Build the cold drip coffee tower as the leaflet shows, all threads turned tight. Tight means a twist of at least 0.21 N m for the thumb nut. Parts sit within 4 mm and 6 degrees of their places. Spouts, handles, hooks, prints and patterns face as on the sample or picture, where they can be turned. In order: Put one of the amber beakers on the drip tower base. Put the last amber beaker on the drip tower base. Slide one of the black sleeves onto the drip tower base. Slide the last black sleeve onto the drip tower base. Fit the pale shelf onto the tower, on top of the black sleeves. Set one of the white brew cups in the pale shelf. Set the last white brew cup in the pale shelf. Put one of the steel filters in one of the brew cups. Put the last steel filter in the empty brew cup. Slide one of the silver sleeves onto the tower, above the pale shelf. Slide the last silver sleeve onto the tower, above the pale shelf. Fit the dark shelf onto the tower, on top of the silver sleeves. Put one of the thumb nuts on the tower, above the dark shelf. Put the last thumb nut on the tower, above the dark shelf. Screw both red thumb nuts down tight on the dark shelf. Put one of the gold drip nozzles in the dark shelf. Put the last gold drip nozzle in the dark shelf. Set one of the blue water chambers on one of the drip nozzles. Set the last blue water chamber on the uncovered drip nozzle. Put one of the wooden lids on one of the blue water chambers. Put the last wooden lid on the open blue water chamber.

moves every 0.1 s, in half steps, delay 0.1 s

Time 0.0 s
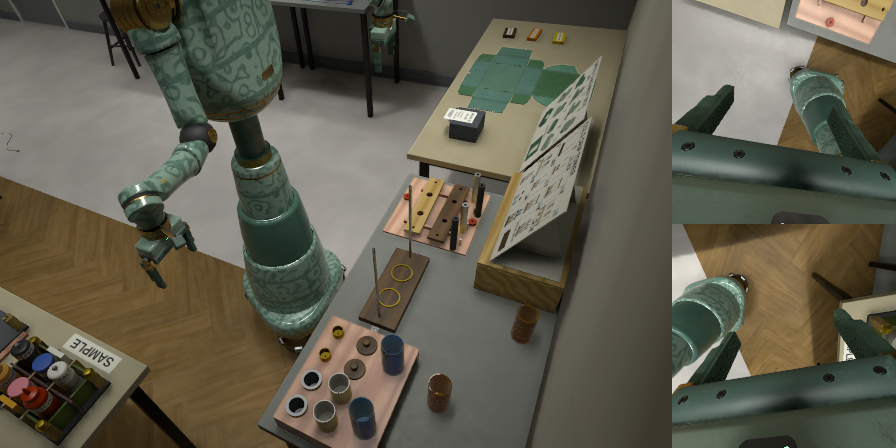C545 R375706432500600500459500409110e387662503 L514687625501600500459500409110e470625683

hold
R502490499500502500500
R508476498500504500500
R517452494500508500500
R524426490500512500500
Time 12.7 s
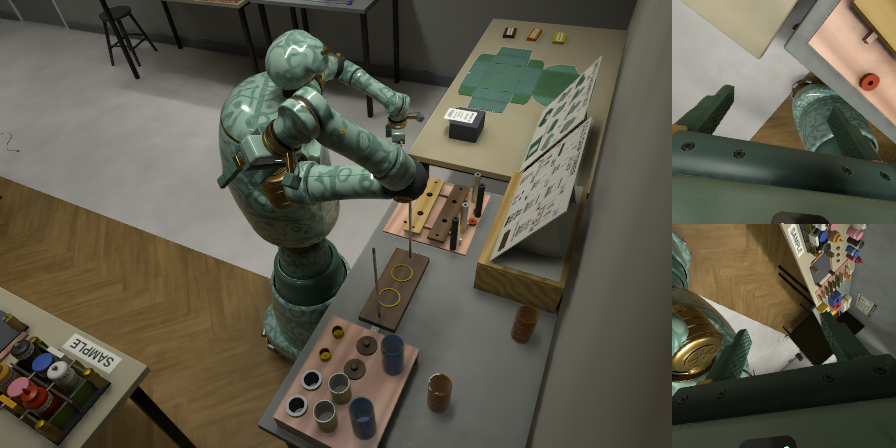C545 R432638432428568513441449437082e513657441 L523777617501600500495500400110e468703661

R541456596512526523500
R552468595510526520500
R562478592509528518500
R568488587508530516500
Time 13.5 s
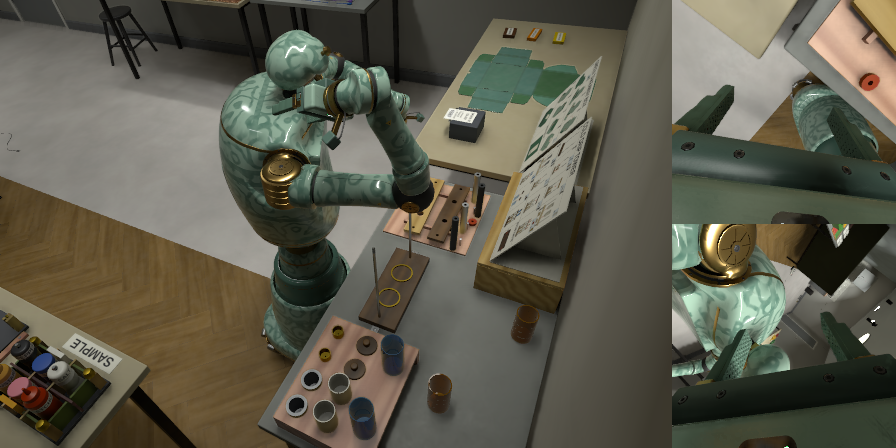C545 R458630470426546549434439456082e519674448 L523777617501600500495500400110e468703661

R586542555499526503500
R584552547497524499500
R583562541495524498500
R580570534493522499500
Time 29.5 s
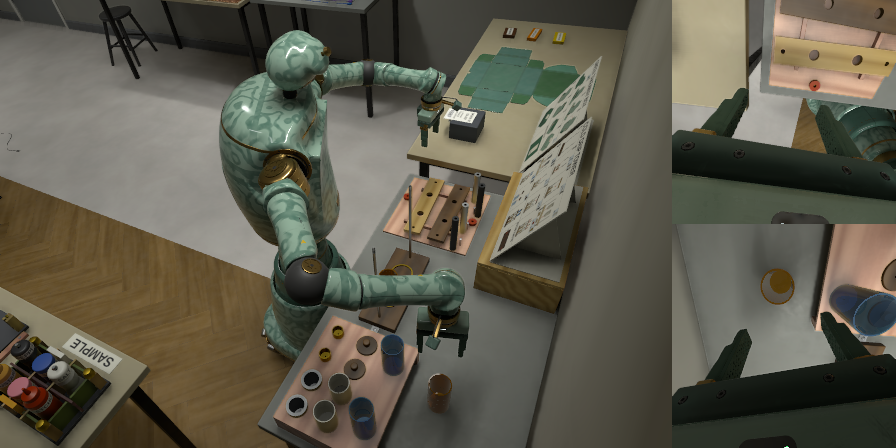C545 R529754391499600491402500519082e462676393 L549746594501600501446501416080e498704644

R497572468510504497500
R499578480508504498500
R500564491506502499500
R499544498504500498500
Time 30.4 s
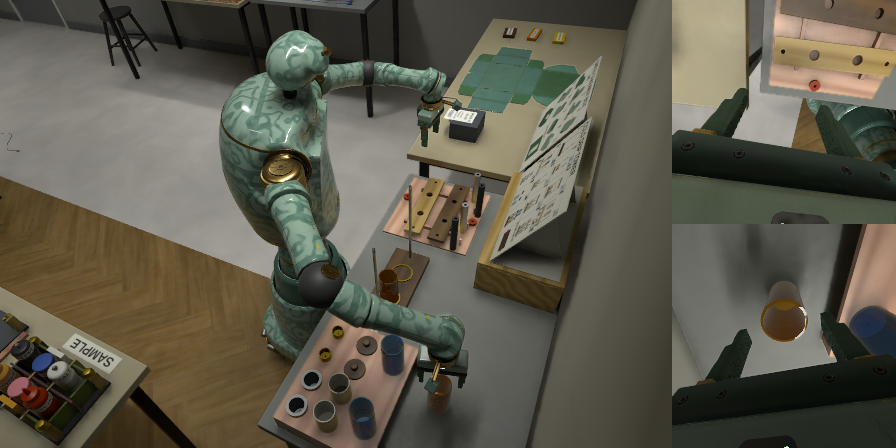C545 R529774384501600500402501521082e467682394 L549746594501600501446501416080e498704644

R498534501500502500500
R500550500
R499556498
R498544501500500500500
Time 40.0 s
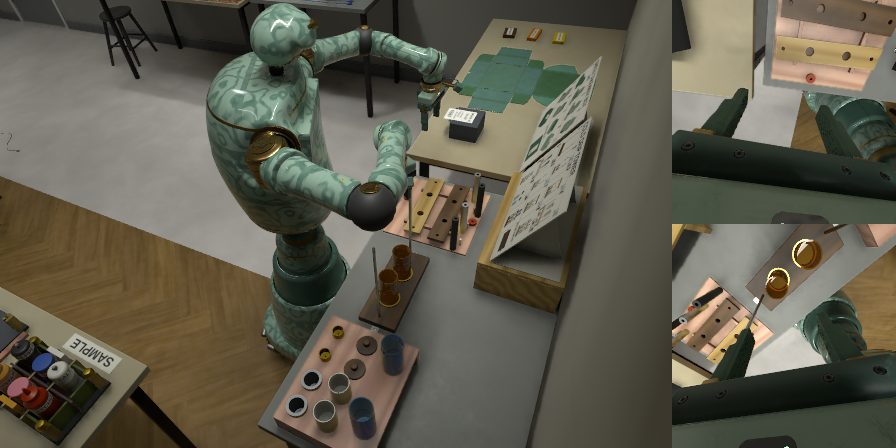C545 R510718485500600501416501446074e494651415 L549729594501600500446501416080e498676645

B496502462
B495503450
B494503440
B494503434
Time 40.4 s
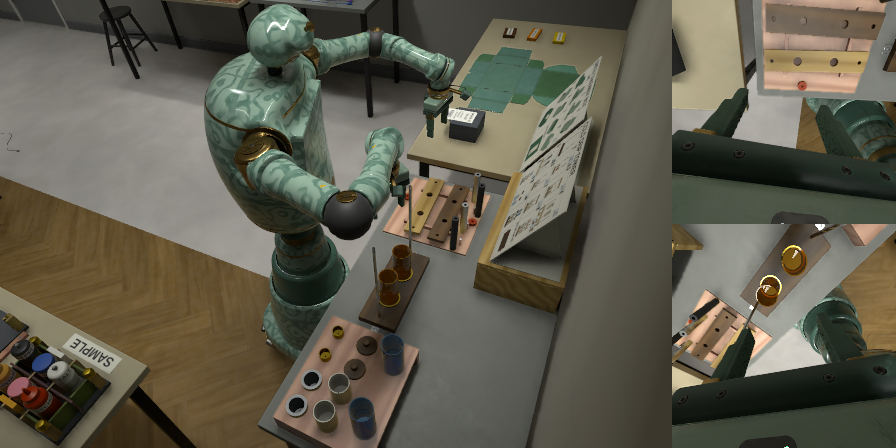C545 R504718478501600501411501455074e481651410 L554729582501600500437501422080e508676638

B494503430
B494504428
B493504429
B493503435
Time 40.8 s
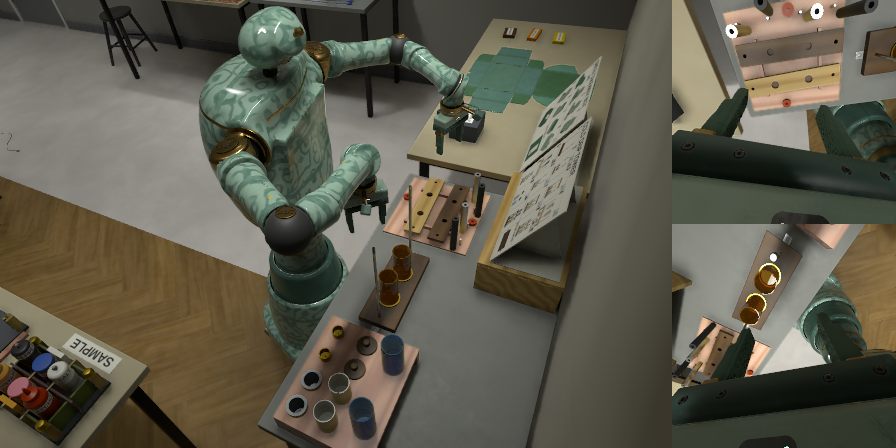C545 R488718465501600501403501475074e452651403 L560729556501600500422501437080e527676621

B495502443
B496502453
L502500499 B497502464
B498501478
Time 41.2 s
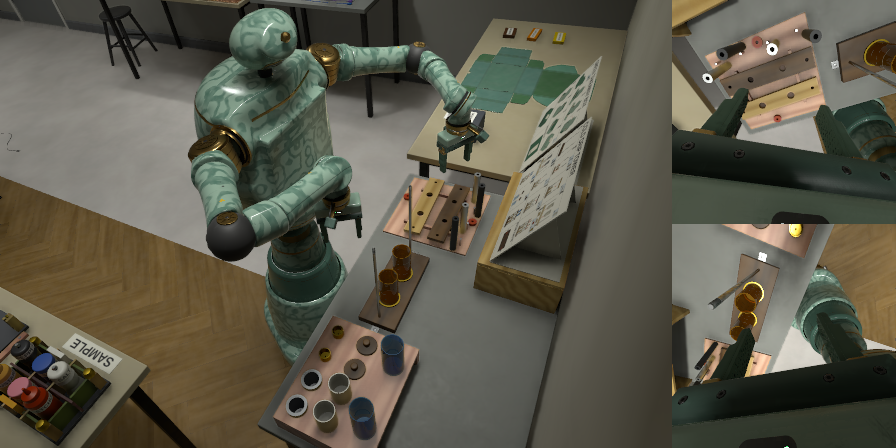C545 R473718457501600501400501493074e427651403 L560729534501600500412501452080e539676604

hold
hold
hold
hold
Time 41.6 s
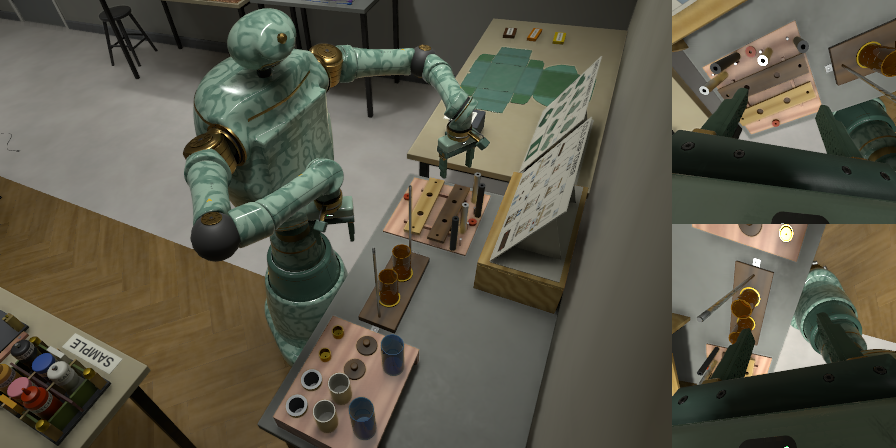C545 R470718456501600500400501497074e421651403 L559729529501600500410501456080e541676599

hold
R497506486500504500500 L503510505496496497466
R495516467500508500500 L507524514494490496500
R491530442500514500500 L511538521487484493500
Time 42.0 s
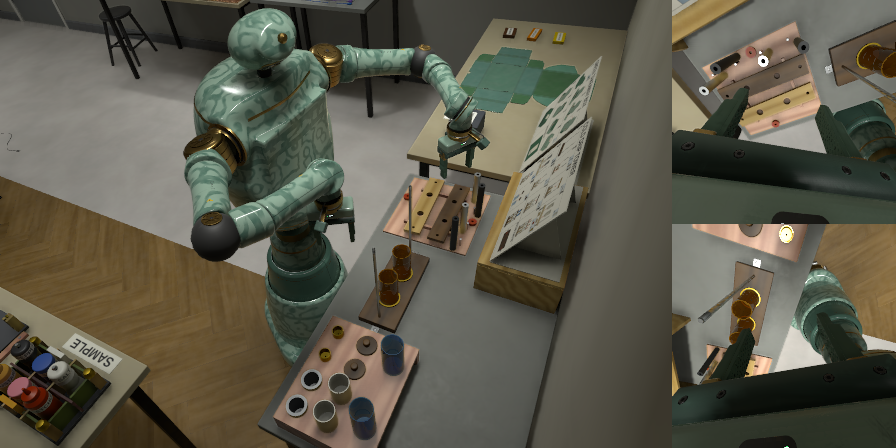C545 R470719454501600500400501499074e418652402 L560731530502600498412501453051e540677602

R487540420500520500500 L513546522481478489500
R483546408500528500500 L516546523480474487500
R485548403498534501500 L516542523481472485500
R486548404498534501500 L516542523481472485500
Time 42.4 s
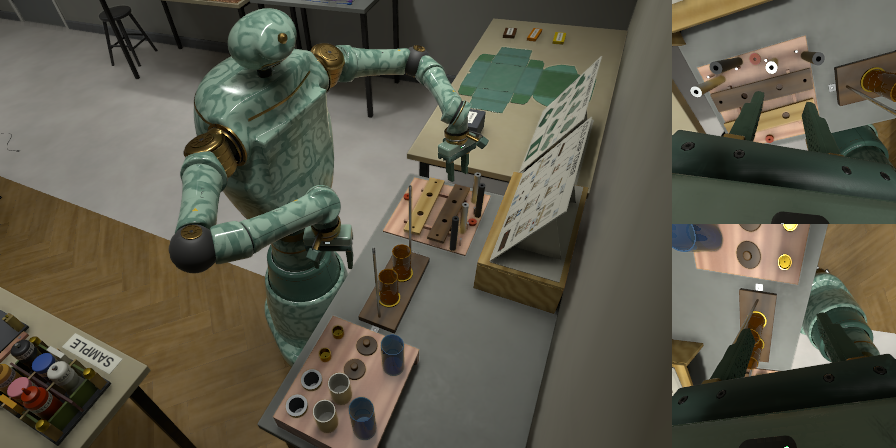C545 R468726438501600501401501513074e407656400 L563740534510599488419501441046e536680610

R486546404497534499500 L516542523481474485500
R485548403499536498500 L516542523482474482500
R485548403500536500500 L517542525484472481500
R486548404498536501500 L517542525486472480500
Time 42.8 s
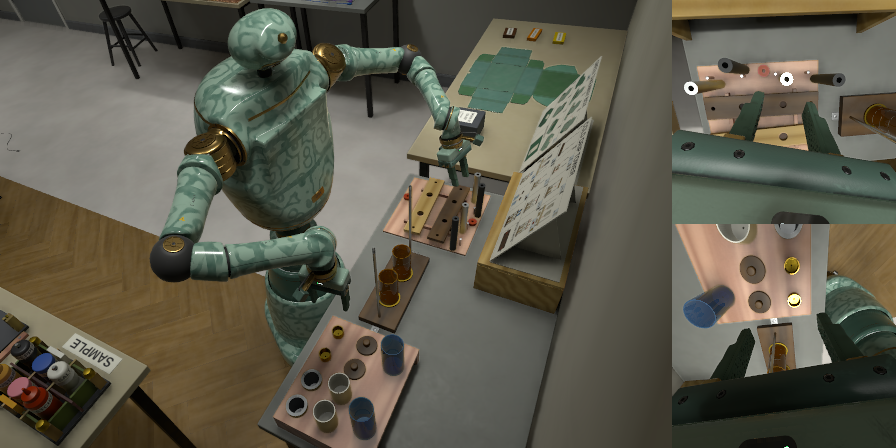C545 R464739414501600501409500542074e396662400 L567751540528593477436500423046e530683620

R488548405498536501500 L519542524486474480500
R487546403500536500500 L520540526487474479500
R487546403497536499500 L519540529488472477500
R487548403497536499500 L520540526488472477500
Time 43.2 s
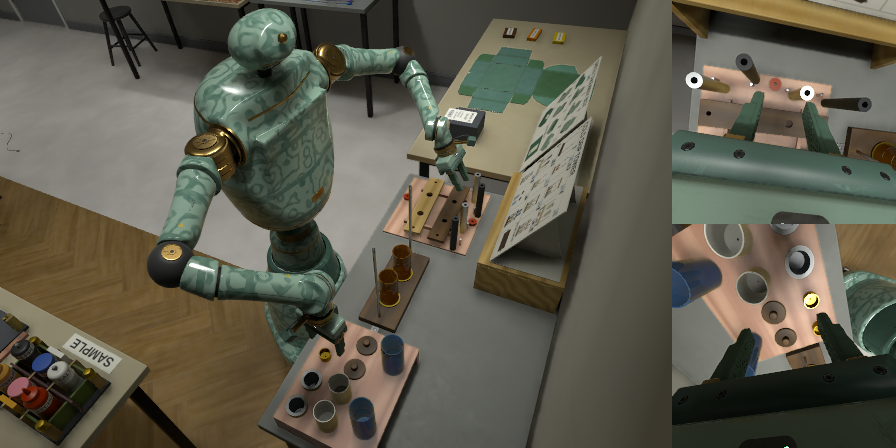C545 R461749393500600501424499565074e395667400 L572760545546585476453500412046e526688623

R487552408500534500500 L521542525491472478500
R490556413500530500500 L524546526493474477500
R492556421497522499500 L528548524494476479500
R495548449497514499500 L526540516495482485500
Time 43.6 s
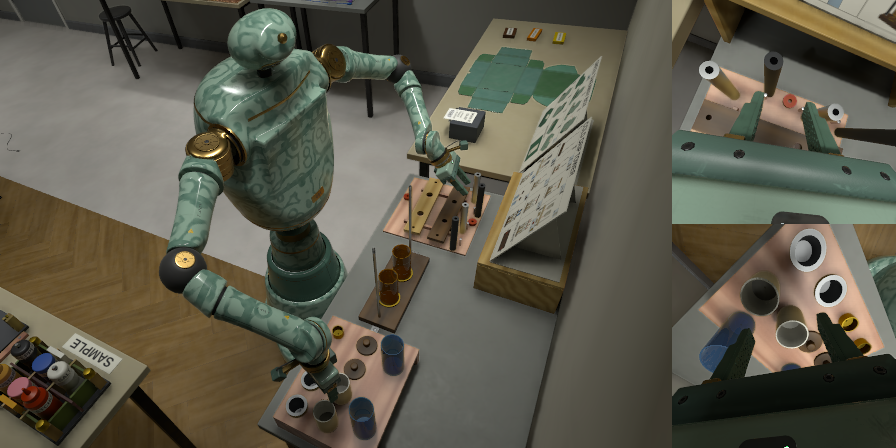C545 R458761373500600501442499581074e402674401 L577770551564575482472500404046e522696622

R500538478499508498500 L521528507497490490500
R502520495 L513514503
R503506501
hold
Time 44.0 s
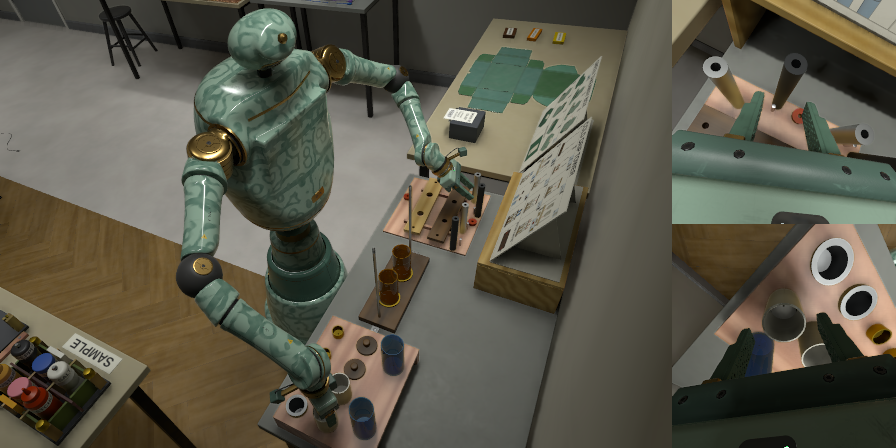C545 R457768368500600501446499584074e405677402 L581775553570570485479500402046e521700620

hold
L512512496
L526526494
L538536490
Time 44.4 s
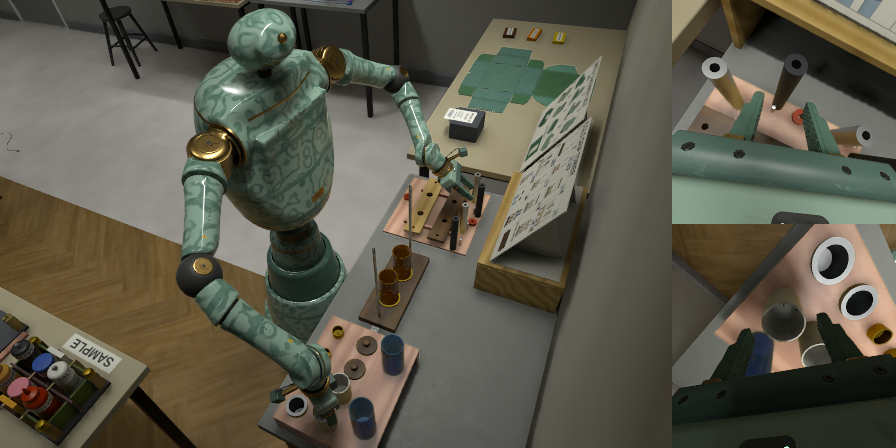C545 R458768368500600500446500584074e405677402 L583777552569570485479500402046e522702617

L542542490e512520458
L535534494
L522520496
L508508498
